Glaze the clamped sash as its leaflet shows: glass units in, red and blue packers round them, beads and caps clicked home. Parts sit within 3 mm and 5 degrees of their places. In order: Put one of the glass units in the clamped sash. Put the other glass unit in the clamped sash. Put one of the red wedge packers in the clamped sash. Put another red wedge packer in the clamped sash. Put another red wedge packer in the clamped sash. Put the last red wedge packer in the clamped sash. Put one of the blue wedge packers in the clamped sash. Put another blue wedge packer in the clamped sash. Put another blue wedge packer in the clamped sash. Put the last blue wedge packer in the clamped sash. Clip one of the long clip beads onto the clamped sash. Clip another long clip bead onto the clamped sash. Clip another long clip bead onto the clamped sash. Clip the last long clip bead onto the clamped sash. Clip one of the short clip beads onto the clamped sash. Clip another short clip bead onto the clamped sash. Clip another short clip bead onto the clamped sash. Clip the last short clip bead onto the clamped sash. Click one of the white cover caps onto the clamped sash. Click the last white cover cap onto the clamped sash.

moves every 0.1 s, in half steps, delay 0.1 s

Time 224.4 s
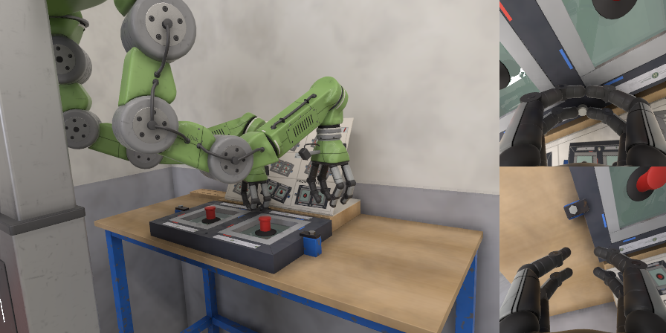C509 R548558463500600500447500585034t518475647i518525646m482525647r482475646e485523427 L500576509500600500466500594000t519510628i518495627m482487630r482513630e426522489

L498504499
L498506499
hold
hold
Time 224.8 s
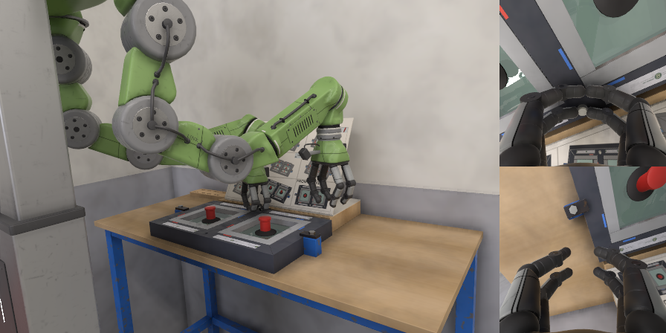C509 R548558463500600500447500585034t518475647i518525646m482525647r482475646e485523427 L500577509500600500466500594000t519510628i518495627m482487630r482513630e426523489

hold
Li500499500m500507496r500492496
Lt500503501i500495501m500503498r500496498
Lt500505502i500490503m500499500r500501500
Lt500506503i500490504m500498501r500502501
Li500493503m500498501r500502501
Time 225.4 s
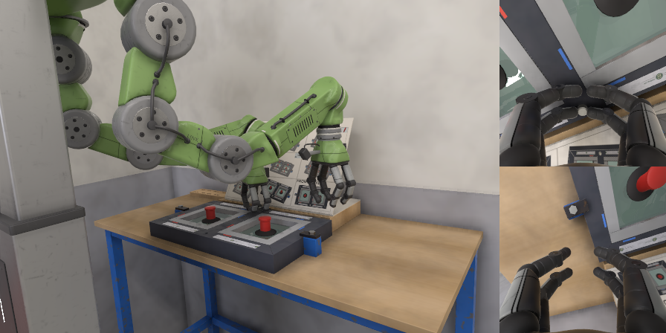C509 R548558463500600500447500585034t518475647i518525646m482525647r482475646e485523427 L500577509500600500466500594008t519513629i518489629m482486630r482515630e426523489

Lm500498500r500502500
L497496501
L496488500i500499500
L496484500t500494500i500505500m500505500r500495500
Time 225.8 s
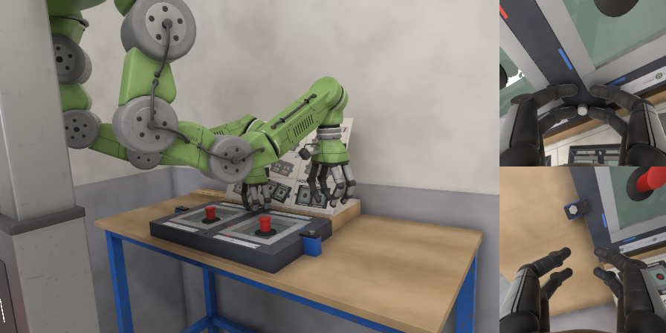C509 R548558463500600500447500585034t518475647i518525646m482525647r482475646e485523427 L500577509500600500466500594016t519516631i518485631m482484630r482517631e426523489

L497486501m500505500r500495500
L497490501i500505500m500505500r500495500
Lt500496500i500506500m500505500r500495500
L498500499i500505500m500505500r500495500
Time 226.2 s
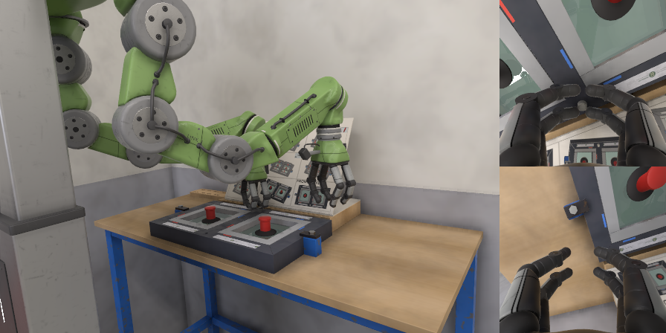C509 R548558463500600500447500585034t518475647i518525646m482525647r482475646e485523427 L500574509500600500466500594005t519510631i518489631m482488630r482512631e426522489

L498504499t500496500i500506500m500505500r500495500
L498504499t500496500m500505500r500495500
L497504501t500499499i500502499m500502499r500498499
L496508500t500498498i500505497m500504498r500496498
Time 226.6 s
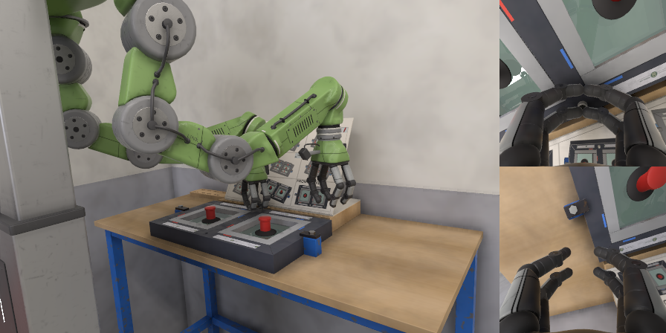C509 R548558463500600500447500585034t518475647i518525646m482525647r482475646e485523427 L500575509500600500466500594000t519507632i518494632m482493631r482507631e426522489

L496512500t500498498
L496514500
L496516500
hold
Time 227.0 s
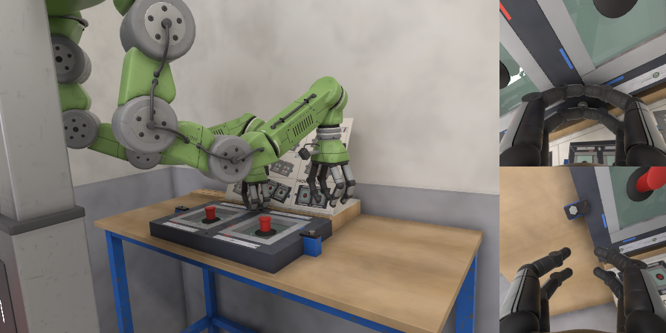C509 R547558463500600500447500585034t518475647i518525646m482525647r482475646e485523427 L500576509501600500466500594000t519507631i518495631m482494629r482506629e426522489

L496514500
hold
Lm500502500
hold
L496508500i500503498
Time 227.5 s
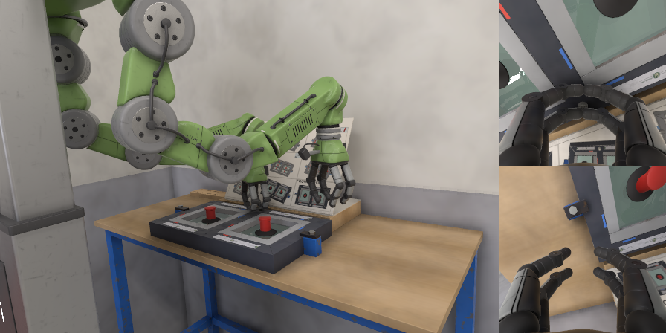C509 R547558463500600500447500585034t518475647i518525646m482525647r482475646e485523427 L500576509501600500466500594000t519507631i518495631m482494628r482506628e426523489

L496496500r500498501
L497484498499500502500t500499499
L497476498
L482474503t500500499i500501498m500501499r500499499
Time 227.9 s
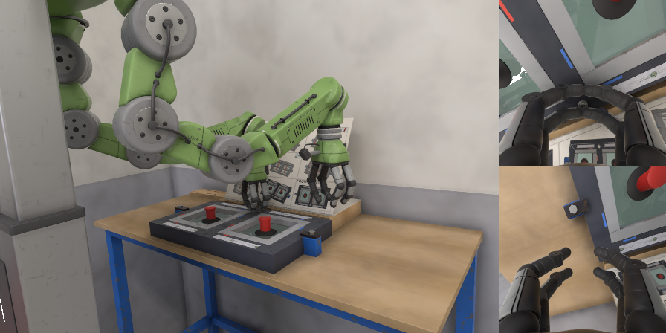C509 R548558463500600500447500585034t518475647i518525646m482525647r482475646e485523427 L500574509500600500466500594000t519507631i518495631m482493630r482506630e426522489

L455482511t500506499i500494499m500494500r500506500
L430490529500496500500t500512500i500486500m500487501r500513500
L413500551500490500500t500513501i500484501m500486501r500515501
L404506569499486502500r500510501
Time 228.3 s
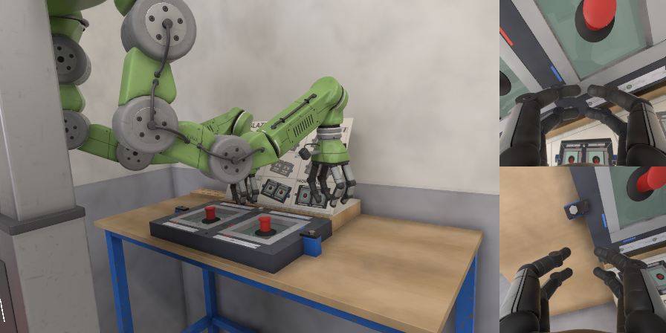C509 R548558463500600500447500585034t518475647i518525646m482525647r482475646e485523427 L490571513501600500464500593014t519516630i518487630m482486630r482514630e419523488

L404506578499484502500t500504500i500494500
L404506581499478502500i500498500
L404508581501474503500t500499500i500501500
L409508586501470503500i500501500e464500509
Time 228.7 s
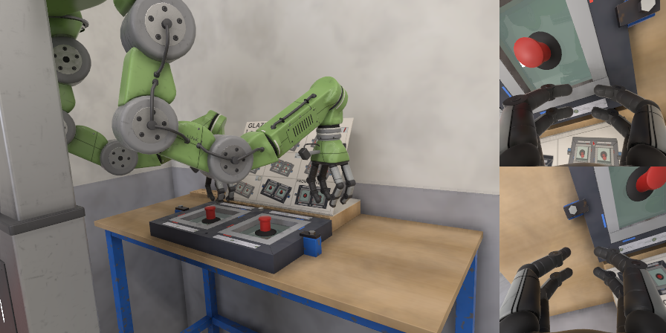C509 R548558463500600500447500585034t518475647i518525646m482525647r482475646e485523427 L469572530501600499451502587028t519522631i518478631m482479631r482521631e406526490

L416508593501468503500e478498517
L435506604502468501500e499496534
L459508615502468501500e519492555
L490506621502468501500
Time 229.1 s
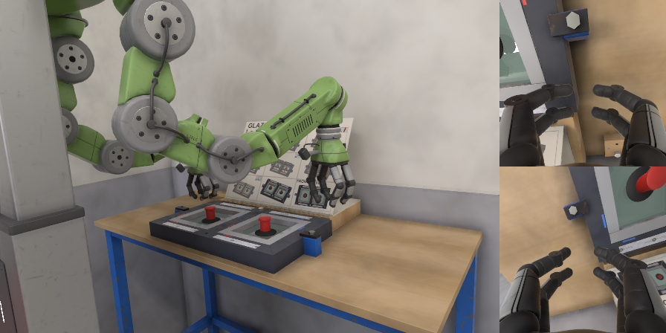C509 R547558463500600500447500585034t518475647i518525646m482525647r482475646e485523427 L454574550501600499432502574026t519521631i518479631m482478631r482521631e401526493

L519506619502470501500
L544504616502474501500
L561504607502478501500
L568502597503482499500
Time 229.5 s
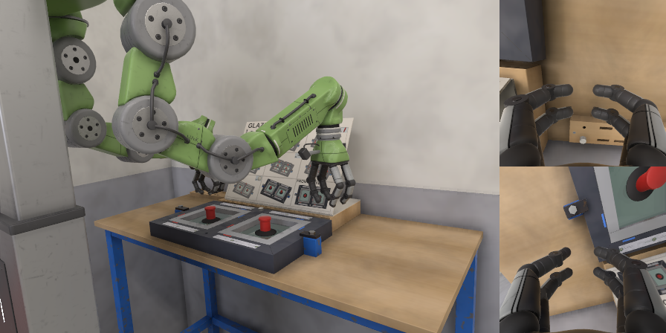C509 R548558463500600500447500585034t518475647i518525646m482525647r482475646e485523427 L459576575500600498419501558026t519521631i518479631m482478631r482521631e411521512

L567502587504486498500
L557504573504490498500
L542510552504494498500
L525510528
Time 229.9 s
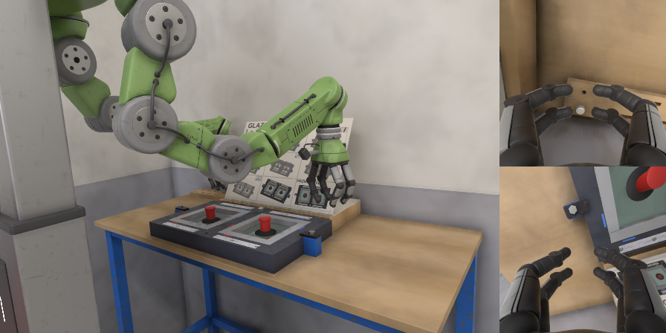C509 R548558463500600500447500585034t518475647i518525646m482525647r482475646e485523427 L472578593499600498414500551026t519521631i518479631m482478631r482521631e425508531

hold
L500498500
hold
hold
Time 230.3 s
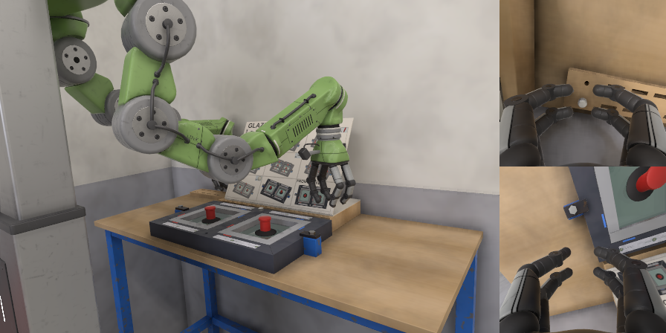C509 R547558463500600500447500585034t518475647i518525646m482525647r482475646e485523427 L474579595500600499413501550026t519521631i518479631m482478631r482521631e428504534

hold
L498512499502498501500
L498524499t500498500i500503500m500503500r500497500
L499526497503500499500t500495500i500505500m500505500r500495500
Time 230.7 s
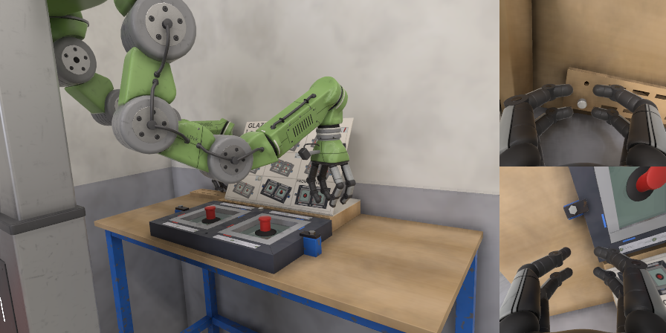C509 R548558463500600500447500585034t518475647i518525646m482525647r482475646e485523427 L474581595500600500413500549026t519521631i518479631m482479631r482521631e428504534

L498518496i500505500m500505500r500495500
L498508496t500496500i500505500m500505500r500495500
L497502498500500500500i500505500m500505500r500495500
Lt500498500i500505500m500505500r500495500
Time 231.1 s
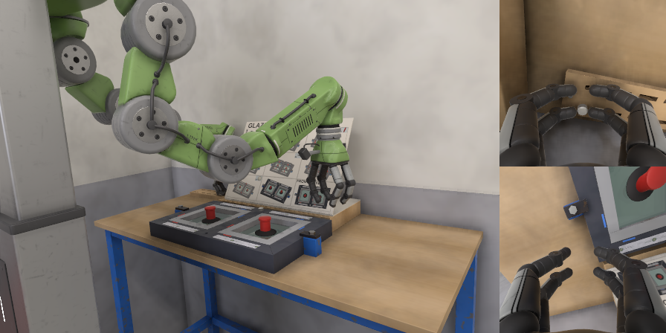C509 R547558463500600500447500585034t518475647i518525646m482525647r482475646e485523427 L474584595500600501413500550015t519515631i518485631m482484631r482515631e428505534

Lt500497500i500504500m500501500r500499500
Lt500496500i500503500
Lt500501500i500501500m500502499r500498499
Lt500500499i500503498m500505498r500495498
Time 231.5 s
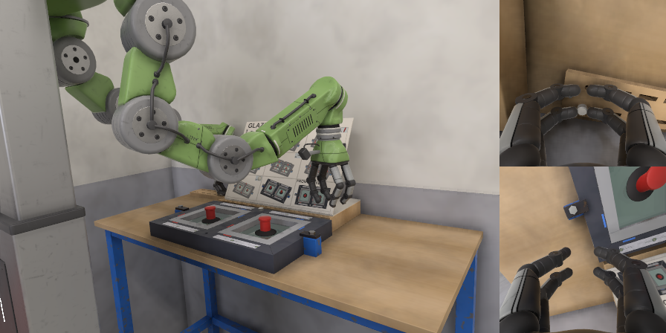C509 R547558463500600500447500585034t518475647i518525646m482525647r482475646e485523427 L474584595500600501413500550007t519512631i518489630m482485631r482514631e428505535

Lt500499498i500506497m500508496r500492496
Lt500496497i500507496m500510495r500490495
L498496496m500509496
L498492496r500491496
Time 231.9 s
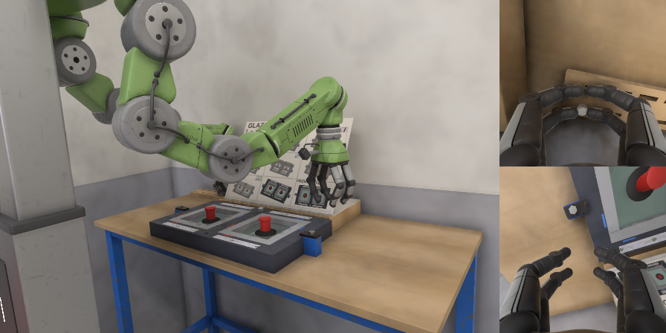C509 R548558463500600500447500585034t518475647i518525646m482525647r482475646e485523427 L474584595500600501413500550000t519510628i518495627m482486630r482513630e428505534

L497484498
L497476498
L496456495
L491436488500502500500
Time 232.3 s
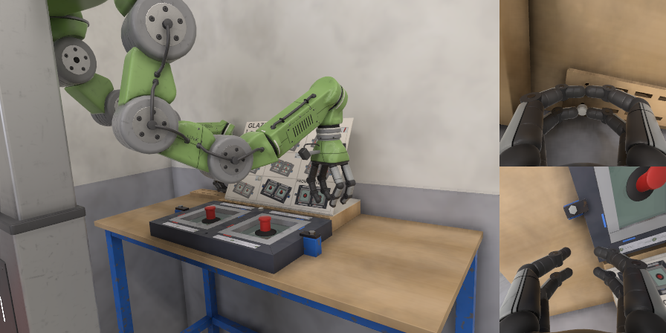C509 R548558463500600500447500585034t518475647i518525646m482525647r482475646e485523427 L474581595500600501413500550000t519509628i518496627m482486630r482513630e428505534

L474430464500516500500
L455434437499532502500
L439458414499546502500
L432484398499556502500
